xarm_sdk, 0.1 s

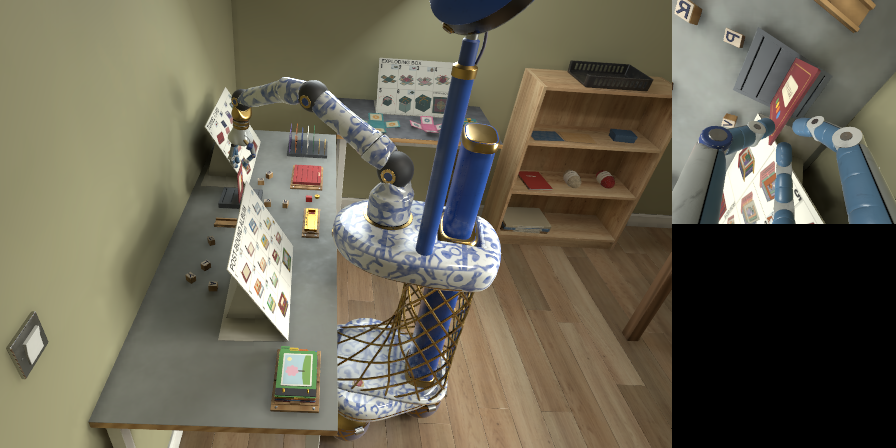R 644 -238 157, 9 1 -100, 98 17 9, 22, tips 0 -19 146, 16 10 146, -17 10 147. Base. Camera 67 1292 1060, 10 -80 -59, -98 -17 7
arm.set_servo_cartesian([643.5, -238.3, 157.3, 175.0, 0.1, 99.8])
arm.set_gripper_position(134)
arm.move_thumb(0.0, -19.4, 146.3)
arm.move_index(16.5, 9.6, 146.4)
arm.move_middle(-16.5, 9.5, 146.6)
base.move(0.0, 0.0, 0.0)

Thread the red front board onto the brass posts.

arm.set_servo_cartesian([643.7, -238.3, 145.1, 174.9, 0.1, 99.8])
arm.set_gripper_position(133)
arm.move_thumb(0.0, -19.5, 146.3)
arm.move_index(16.4, 9.5, 147.0)
arm.move_middle(-16.4, 9.1, 146.9)
